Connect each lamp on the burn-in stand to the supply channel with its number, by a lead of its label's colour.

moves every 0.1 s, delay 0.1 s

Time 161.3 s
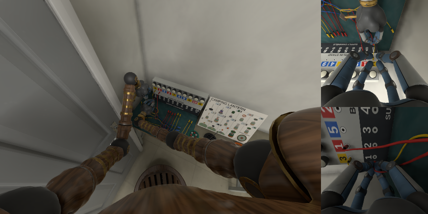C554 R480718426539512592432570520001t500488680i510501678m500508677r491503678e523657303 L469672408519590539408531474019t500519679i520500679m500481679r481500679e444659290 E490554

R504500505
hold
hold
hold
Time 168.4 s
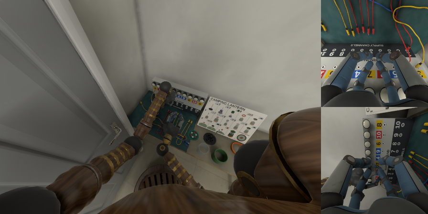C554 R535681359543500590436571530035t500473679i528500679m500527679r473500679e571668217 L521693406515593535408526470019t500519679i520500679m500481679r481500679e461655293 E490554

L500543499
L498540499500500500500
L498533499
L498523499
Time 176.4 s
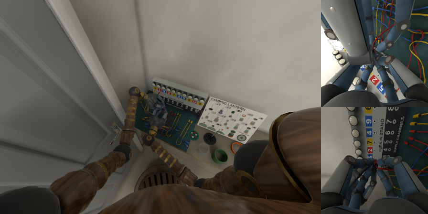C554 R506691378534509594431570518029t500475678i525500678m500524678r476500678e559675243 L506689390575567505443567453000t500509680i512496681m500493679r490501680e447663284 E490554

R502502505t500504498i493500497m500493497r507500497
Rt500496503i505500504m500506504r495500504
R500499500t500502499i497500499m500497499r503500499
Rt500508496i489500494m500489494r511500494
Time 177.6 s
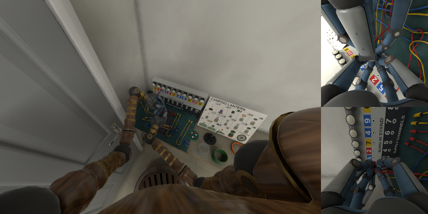C554 R507692381534509594431570518011t500483680i522500679m500514680r487500679e558675244 L506689390575567505443567453000t500509680i512496681m499492679r490501680e447663284 E490554

Rt500508498
Rt500510494i489500495m500486493r512500494
Rt500517488i477500487m500473484r524499485
Rt500523484i471500481m499465476r532499478
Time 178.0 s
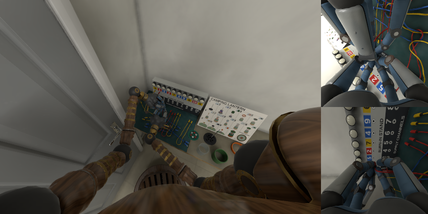C554 R507692381534509594431570518007t500487681i520500678m500513679r488501678e558675244 L506689390575567505443567453000t500509680i511496681m499492679r490501680e447663284 E490554

Ri478500485m499468477r528500480
Rt500520487i479500486m499472480r523500484
Rt500520487m499471479r524500483
Rt500521486i477500485m499470478r524500482
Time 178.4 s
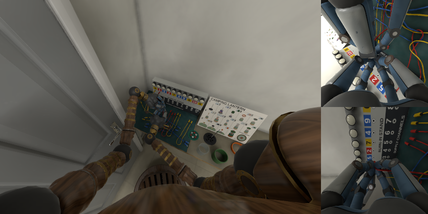C554 R507692381534509594431570518000t500489678i514500675m501508678r494500675e558675244 L506689390575566505443567453000t500509680i511496681m499492679r490501680e447663284 E490554

L500499498
hold
hold
Lt500470477i456504463m501541464r542499464
Lt500486488i475504480m501522482r524499481
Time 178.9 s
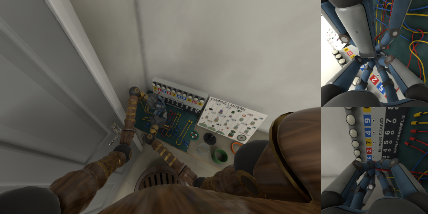C554 R507692381534509594431570518000t500489678i514500675m501508678r494500675e558675244 L506689390575566505443567453000t500509680i511495681m499493679r490501680e447663284 E490554

Lt500505497i500504495m501497496r499499496
Lt500512500i509504499m501487500r490499500
Lt500510501i508504500r491499501
Li508503502
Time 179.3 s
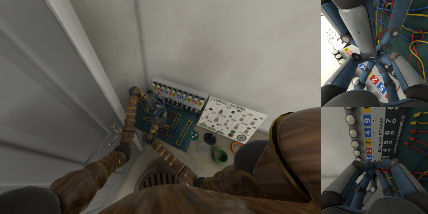C554 R507692381534509594431570518000t500490678i514500675m501508678r495500675e558675244 L506689390575566505443567453012t500517678i514497677m499485677r484501678e447662284 E490554

Li508504502
Li509504503
Li509505504
Li510505504
L500498498i510505504
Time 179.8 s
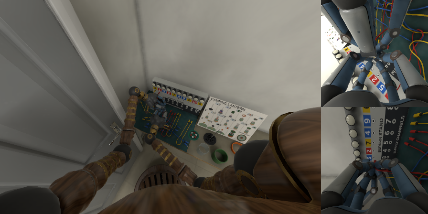C554 R507692381534510594431570518000t500490678i514500675m502508678r495500675e558675244 L506689390575566505443567453021t500521679i517498677m500480679r479501679e447662284 E490554

L500495499500501500500i511506505
L498490500
L496484501501500502500
Rt500518488i480500487m498474481r521500485 L492481504503500504500t500499500
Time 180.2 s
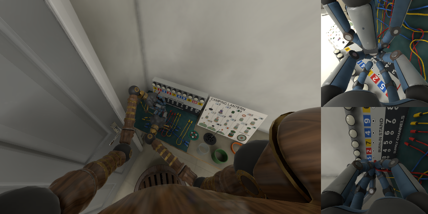C554 R507692381534510594431570518000t500490678i514500675m502508678r495500675e558675244 L506687390575566504443567453022t500521679i524501680m500480679r479501679e447662285 E490554

Rt500514491i485500491m498479486r516500489 L487481506505500507500i497499499
L483483508507499510500i494497498
L481486509509499512500i493497498
R501499502 L479487509509500514500i495498498m500501500r501499499
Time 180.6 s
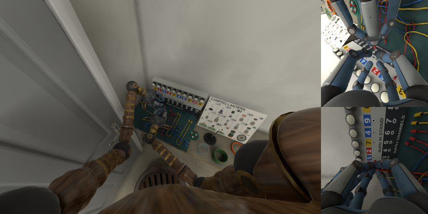C554 R507692381534509594431570518000t500490678i515500676m501508678r495500675e558675244 L500679393567573510436564457021t500520679i525502681m500480679r479501679e446661287 E490554

R501499507501501500500 L478487510510500514500
R502500515502502499500 L480487510510499513500r501500500
R503500523503503498500 L482489508509499513500
R505500531503504498500 L484491507507499511500
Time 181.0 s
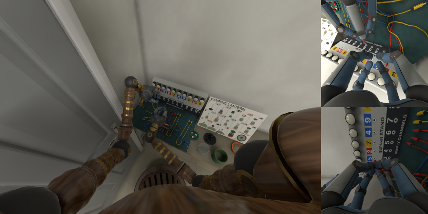C554 R507692385535508593432570520000t500490678i515500676m501508678r495500675e557675247 L490674398551583522424556466020t500520679i520500679m500480679r480500679e445660289 E490554

R506501536503505498500 L489494504505499508500
R508502537503504499500 L494496502503500504500
R509503535503503499500
R510504529502502499500t500515491i483500490m499477485r517500488
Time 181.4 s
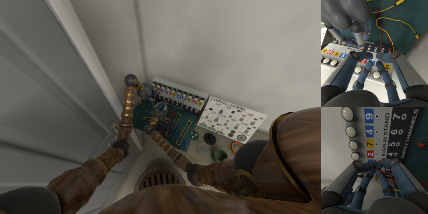C554 R510693400542502591435571528000t500490678i515500676m501508678r495500675e552675261 L484672401541587529418549469020t500520679i520500679m500480679r481500679e444660289 E490554

R510504523i485500491m499479486r516500489
R508503516
R505502509
R503501504
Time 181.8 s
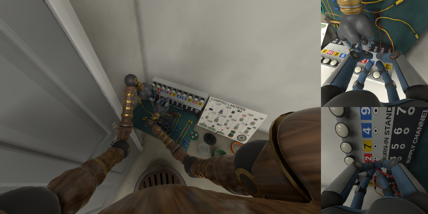C554 R514694411543499590437571531000t500490678i515500676m502508678r495500675e550674270 L484672401541587529418549469020t500520679i520500679m500480679r481500679e444660289 E490554

hold
R500499500
hold
hold
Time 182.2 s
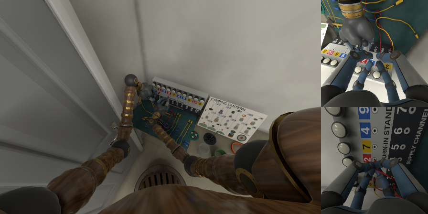C554 R515695413543500590437571531000t500490678i515500676m502508678r495500675e550674270 L484672401541587529418549469020t500520679i520500679m500480679r481500679e444660289 E490554

R500498502
R501498506
R502498508
R502498507
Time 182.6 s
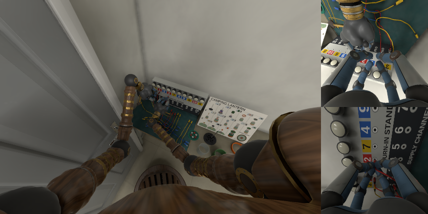C554 R515695414543500590437571531000t500490678i515500676m502508678r495500675e549674272 L484672401541587529418549469020t500520679i520500679m500480679r481500679e444660289 E490554

R503499506
R505500505
R507500505t500517489i482500488m498476483r519500487
R508499507t500519488i479500486m498473480r521500484
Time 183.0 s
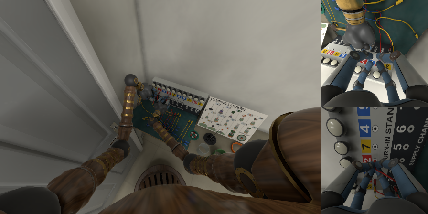C554 R516695417543500590437571531000t500490678i515500676m502509678r495500675e549673273 L484672401541587529418549469020t500520679i520500679m500480679r481500679e444660289 E490554

R508499509t500521486i476500484m498470478r524500482
R509499509
R507499506
hold
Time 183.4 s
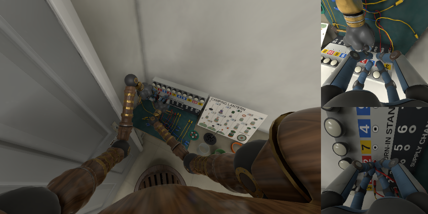C554 R517695419543500590437571530000t500490678i515500675m502508678r495500675e549673274 L484672401541586529418549469020t500520679i520500679m500480679r481500679e445660289 E490554

hold
R503499503
R500499500
R500499499
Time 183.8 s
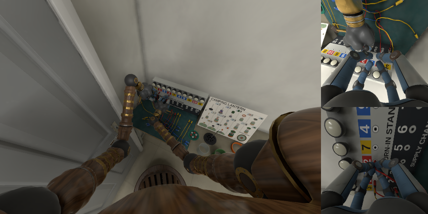C554 R517695419543500590437571530000t500490678i515500675m502508678r495500675e549673274 L484672401541586529418549469020t500520679i520500679m500480679r481500679e445660290 E490554

R500499498t500520486i477500484m498471478
Rt500513491i483500490m498480486r514500489
Rt500499497i497500498m498499495r497500498
Rt500489501i507500503m498513501r484500504
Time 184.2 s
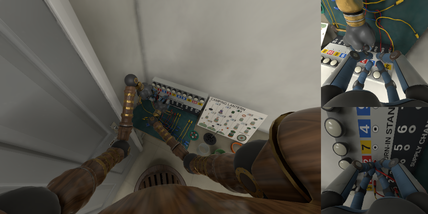C554 R516695418543500590436571530000t500490678i515500676m502508678r495500675e549673274 L484672401541587529418549469020t500520679i520500679m500480679r481500679e444660289 E490554

Rt500488502i508501504m498515502r482500505
Rt500489502i509501504
Rt500496500i504500501m500506501r494500501
Ri501500500m500501500r499500500
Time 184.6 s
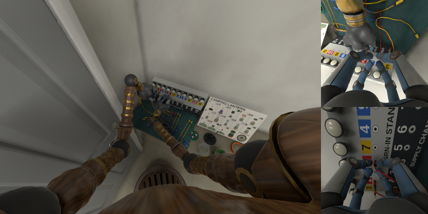C554 R516695418543500590437571531025t500477679i522500679m500522679r478500679e549673274 L484672401541587529418549469020t500520679i520500679m500480679r481500679e444660289 E490554

Rt500501500
hold
R500499498
R498498495
R496497490
R493494483
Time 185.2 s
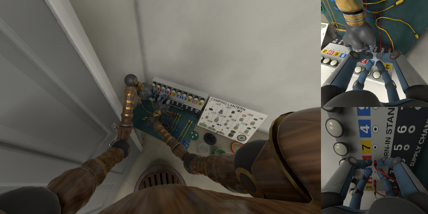C554 R516694417543500590436571530026t500477679i523500679m500523679r477500679e549673273 L484672401541587529418549469020t500520679i520500679m500480679r481500679e444660289 E490554

R490491479
R491490481
R493490484t500498500i501500500m500502500r498500500
R494494486
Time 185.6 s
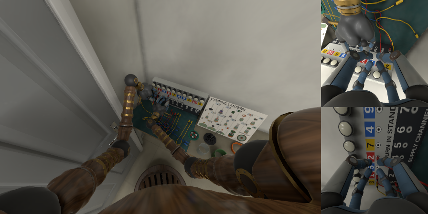C554 R513691410543500590436571530026t500477679i523500679m500523679r477500679e550674268 L484672401541587529418549469020t500520679i520500679m500480679r481500679e444660289 E490554

R495497486t500497500i502500500m500503500r497500500
R495496480i503500500
R493495471t500498500i503500500m500503500r497500500
R491494463t500498500
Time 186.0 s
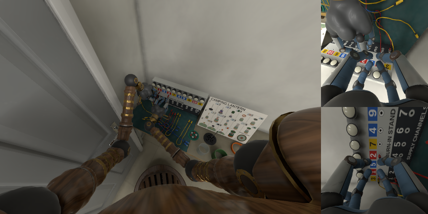C554 R510689403543500590436571530032t500474679i525500679m500525679r474500679e551675264 L484672401541587529418549469020t500520679i520500679m500480679r481500679e444660289 E490554

R492494458 L501499498
R499494458 L506501499500500502500
R507493461 L513503499501500503500
R517494464 L524506499501501504500
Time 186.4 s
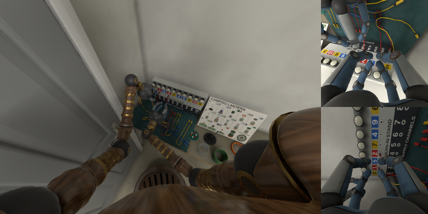C554 R508687386543500590436571530036t500472679i527500679m500527679r472500679e555675253 L485672401540587529418548469020t500520679i520500679m500480679r481500679e445660289 E490554

R526494467 L533509499501501505500
R534494470 L542511499502502507500
R539494472 L547512499502502508500
R540494473 L550513499502502508500e523494506
